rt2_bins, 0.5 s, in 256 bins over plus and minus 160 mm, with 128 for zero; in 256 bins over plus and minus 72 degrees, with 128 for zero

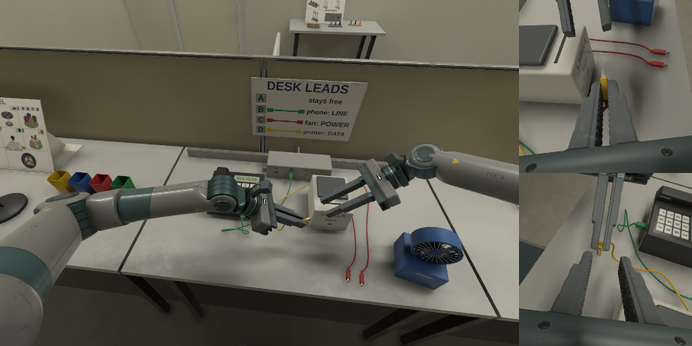R 533 -140 188, -19 79 -58, 97 23 0, 34. L 507 -69 139, 17 -79 -59, -98 -20 -1, 8. Base. Camera 133 9 720, 69 8 -72, 11 -99 0

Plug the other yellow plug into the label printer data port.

0 128 131 125 128 128 129 187 129 129 129 127 128 130 255 128 128 128
